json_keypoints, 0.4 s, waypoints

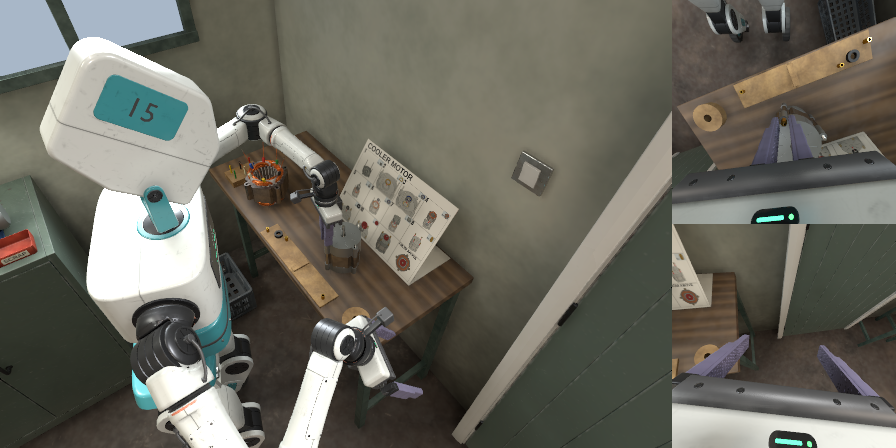R 490 -297 1021, 61 3 -79, 4 -100 0, 128. L 445 169 931, 0 0 -100, -12 99 0, 18. Camera 243 -632 1891, 19 65 -73, 96 -28 0
{"right": {"points": [416.8, -299.9, 1116.4, 486.4, -222.9, 1021.0, 493.0, -370.7, 1021.3]}, "left": {"points": [444.9, 168.3, 1051.4, 442.5, 187.4, 931.4, 447.2, 149.7, 931.3]}}

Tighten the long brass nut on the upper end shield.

{"right": {"points": [416.8, -300.0, 1116.6, 486.4, -223.0, 1021.2, 493.0, -370.9, 1021.5]}, "left": {"points": [445.1, 169.5, 1051.0, 428.7, 178.6, 931.0, 460.8, 159.1, 931.0]}}
